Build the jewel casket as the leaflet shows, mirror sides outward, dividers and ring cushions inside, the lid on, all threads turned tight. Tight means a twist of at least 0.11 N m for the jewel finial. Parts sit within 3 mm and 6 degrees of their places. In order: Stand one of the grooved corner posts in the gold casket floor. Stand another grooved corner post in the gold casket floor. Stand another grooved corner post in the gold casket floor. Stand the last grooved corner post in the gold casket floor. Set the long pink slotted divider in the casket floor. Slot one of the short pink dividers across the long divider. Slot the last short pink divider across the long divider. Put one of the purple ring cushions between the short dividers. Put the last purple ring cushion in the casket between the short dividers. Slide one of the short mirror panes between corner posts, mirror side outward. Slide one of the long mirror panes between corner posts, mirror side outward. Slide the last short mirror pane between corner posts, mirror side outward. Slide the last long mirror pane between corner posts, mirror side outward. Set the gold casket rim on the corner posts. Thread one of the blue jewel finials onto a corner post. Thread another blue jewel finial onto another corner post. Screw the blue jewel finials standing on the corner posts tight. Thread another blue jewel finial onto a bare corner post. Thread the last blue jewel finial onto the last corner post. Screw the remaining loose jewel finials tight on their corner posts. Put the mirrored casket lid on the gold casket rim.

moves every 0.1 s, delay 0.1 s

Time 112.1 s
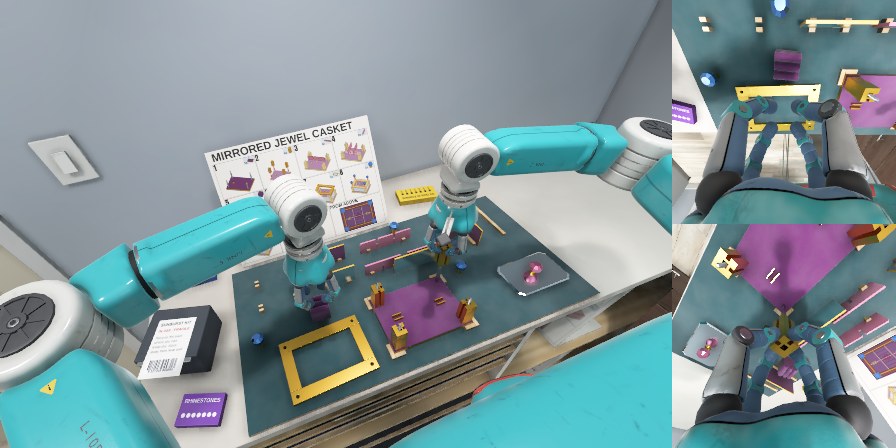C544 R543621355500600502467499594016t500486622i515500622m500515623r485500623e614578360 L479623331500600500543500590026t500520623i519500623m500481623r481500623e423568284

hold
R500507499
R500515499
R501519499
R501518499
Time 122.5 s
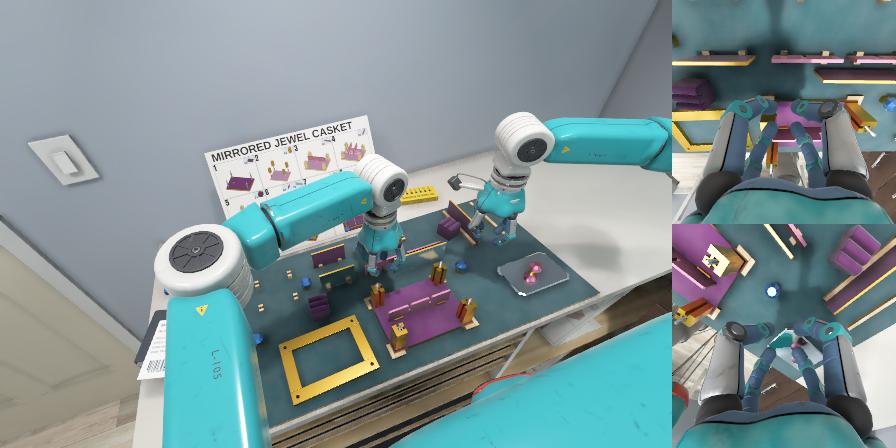C544 R568623365500600500594500533031t500478623i523500623m500522623r478500623e640577355 L509632357501600500543500590025t500519623i519500623m500481623r480500623e456576308

L498514504
hold
L500499499
hold
L500499500
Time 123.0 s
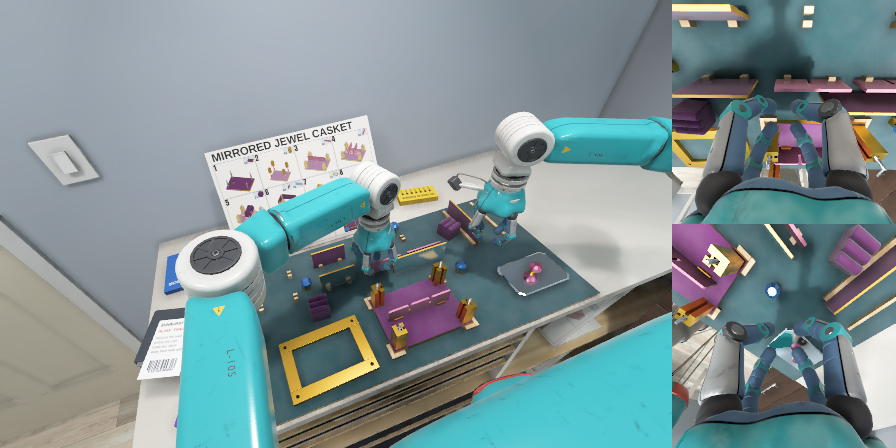C544 R568623365500600500594500533031t500478623i523500623m500522623r478500623e640577355 L508637359500600500543500590025t500519623i520500623m500481623r480500623e456578308

L499500506
L497503512
L496509511500499499500
L497515507t500497501i497500501m500505500r504500500
L498516503t500496501i496500501m500506500r505500500
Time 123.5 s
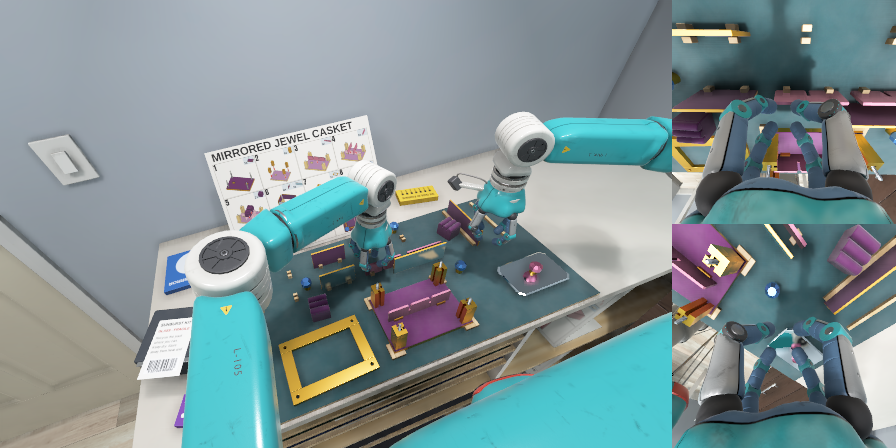C544 R568623365500600500594500533031t500478623i523500623m500522623r478500623e640577355 L507642363501600499543500590024t500519623i519500623m500481624r481500623e459581309

L500513501t500495500i495500500m500506500r505500500
L501507500t500494500i494500500m500506500r506500500
L500502499t500494500i494500500m500506500r506500500
Lt500495500i494500500m500506500r506500500
Lt500494499i494500499m500507499r506500499
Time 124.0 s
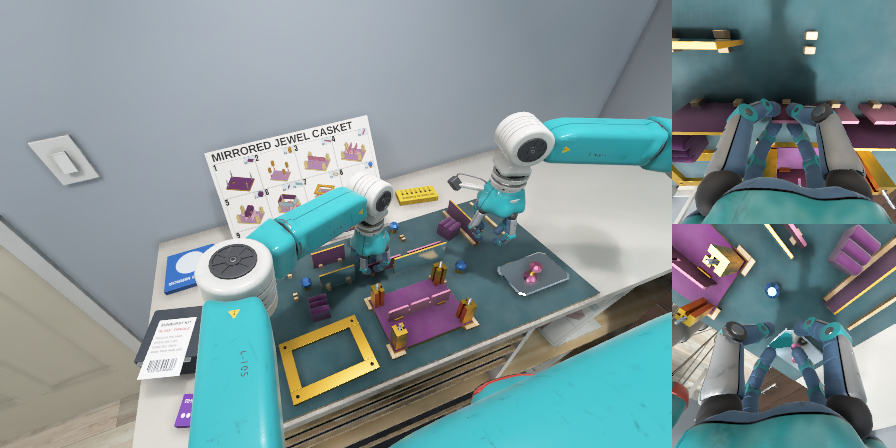C544 R568623365500600500594500533031t500478623i523500623m500522623r478500623e640577355 L507646364501600500543500590009t500511624i513500624m500489624r488500624e459583309

Lt500499499i493500499m500502499
Lt500495497i493500496m500508495r507500496
Lt500489494i485500491m500516490r515500491
Lt500484490i478500485m500524484r522500485
Lt500484490i478500485r522500485
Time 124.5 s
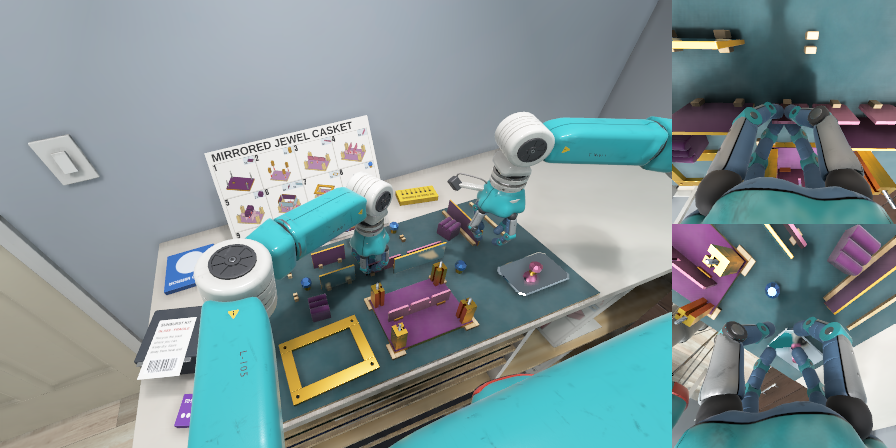C544 R568623365500600500594500533031t500478623i523500623m500522623r478500623e640577355 L507646364501600500543500590004t500509623i509500623m500491623r491500623e459583309

hold
Rt500499500i500500501m500501500r499500501
Rt500492503i511500504m500508503r489500503
Rt500477505i536500504m500523505r466500504
Rt500461503i558500494m500539502r444500496
Rt500462498i559500485m500542497r440500485
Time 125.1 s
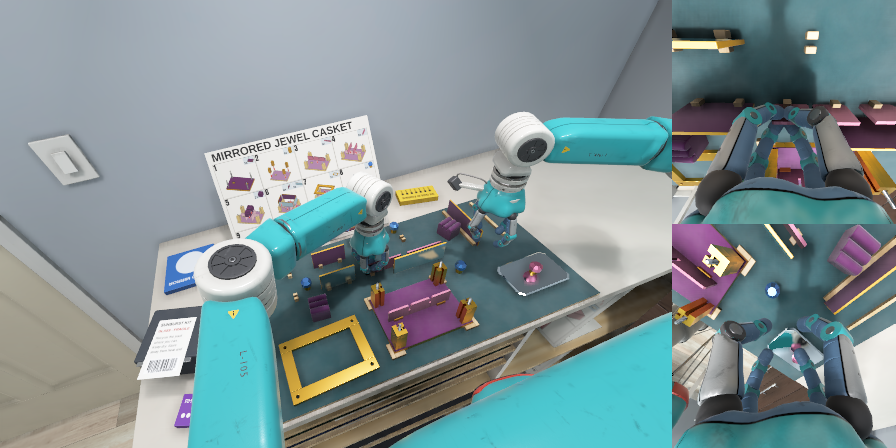C544 R568623365500600500594500533059t500463627i543500628m500535627r459500628e640577355 L507646364501600500543500590003t500508623i509500623m500492623r492500622e459583309

Rt500471495i539500485m500531495r457500482
Ri519500489
Rt500493498i507500494r489500492
Ri505500495
hold
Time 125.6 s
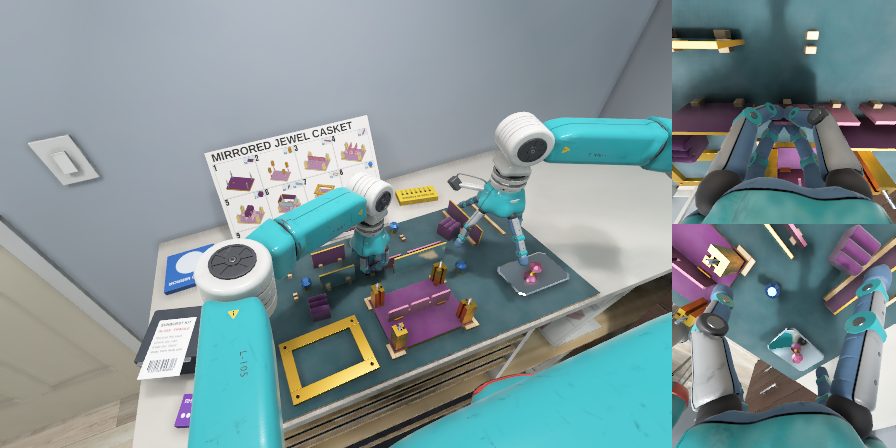C544 R568623365500600500594500533126t500427623i592500613m500572623r405500610e640577355 L507646364501600500543500590003t500508623i509500623m500492623r492500622e459583309

Ri505500496 L501497499
L501488499
Rr498500498 L501477499
L500462499
L501452498500502500500
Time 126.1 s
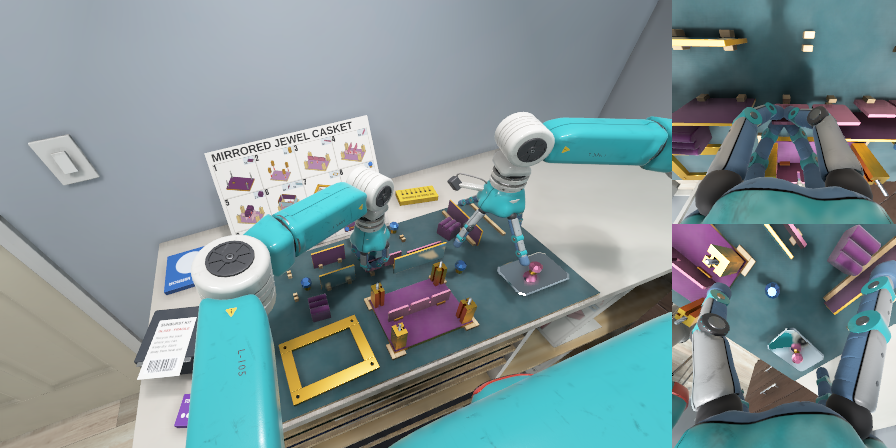C544 R568623365500600500594500533126t500427623i595500609m500573623r405500610e640577355 L507639364501600500543500590003t500508623i509500623m500492623r492500622e459578309

L506456492500513500500
L512468484500526500500
L514483480500535500500
L515494479500538500500
L515499480500539500500
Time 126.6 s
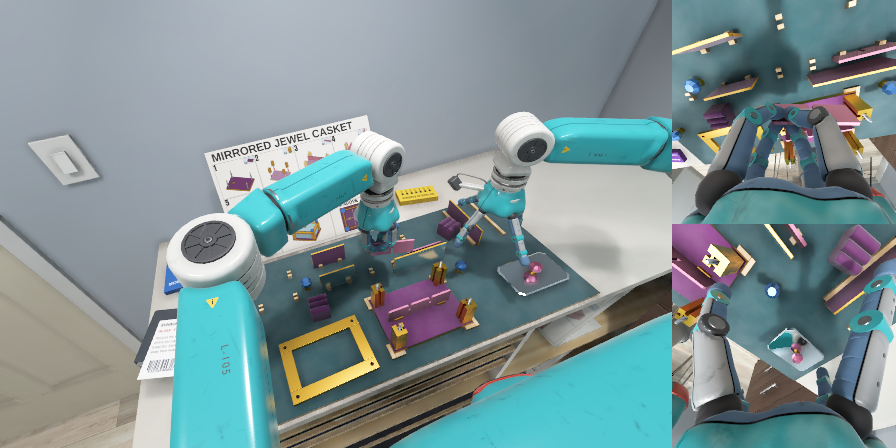C544 R568623365500600500594500533126t500427623i596500609m500573623r405500610e640577355 L511623357501600500575499566003t500508623i509500623m500492623r492500622e457571308

R499498500t500505500m500496500r499500499 L514500481500540500500
R490493504t500506500m500495500 L514502481500540500500
R479489509t500505500m500495500 L514505481499540500500
R463495516t500503501m500496501 L513509481499540500500
R452507522t500508502i498500501m500488503r501500500 L512513482500538500500
